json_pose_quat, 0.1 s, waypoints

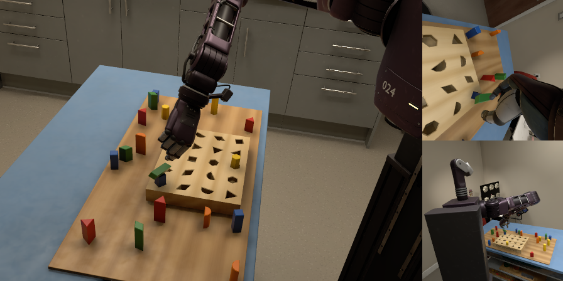R 462 -230 125, 39 -35 -85, 28 93 -25, 14, tips 13 20 104, 13 57 105, 5 36 62, -8 34 55, -18 33 49. Base. Camera 676 475 675, -33 -75 -58, -93 35 8
{"arm": {"position": [0.462, -0.230, 0.125], "rotation": [0.225, 0.110, 0.955, -0.159], "gripper": 0.014, "thumb": [0.013, 0.020, 0.104], "index": [0.013, 0.057, 0.105], "middle": [0.005, 0.036, 0.062], "ring": [-0.008, 0.034, 0.055], "little": [-0.018, 0.033, 0.049]}, "base": [0.000, 0.000, 0.000]}

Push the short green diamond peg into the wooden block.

{"arm": {"position": [0.456, -0.233, 0.122], "rotation": [0.313, -0.012, 0.934, -0.169], "gripper": 0.017, "thumb": [0.013, 0.018, 0.105], "index": [0.013, 0.060, 0.105], "ring": [-0.008, 0.034, 0.056], "little": [-0.018, 0.033, 0.050]}, "base": [0.000, 0.000, 0.001]}
